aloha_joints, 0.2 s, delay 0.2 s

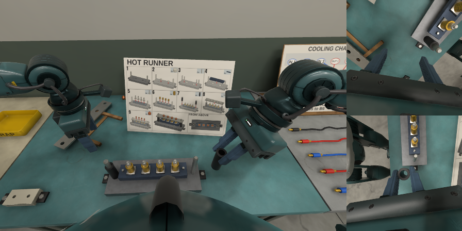R joints 99 65 -93 139 -71 66 -29, 286 -124 195, -8 46 -89, 99 16 0, 25. L joints 105 60 -106 122 -85 83 -10, 379 232 151, 0 -1 -100, -95 -32 1, 74. Torso joints 437. Base. Camera 110 -3 507, 70 -2 -71, -3 -100 0
[1.834, 1.039, -1.853, 2.133, -1.479, 1.445, -0.176, 0.67, 1.726, 1.133, -1.624, 2.419, -1.237, 1.149, -0.498, 0.22, 0.437, 0.000, 0.000, 0.000]

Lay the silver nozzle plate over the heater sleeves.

[1.764, 1.023, -1.887, 1.860, -1.514, 1.392, -0.142, 0.67, 1.737, 0.938, -1.620, 2.347, -1.345, 1.085, -0.202, 0.00, 0.437, 0.000, 0.000, 0.000]
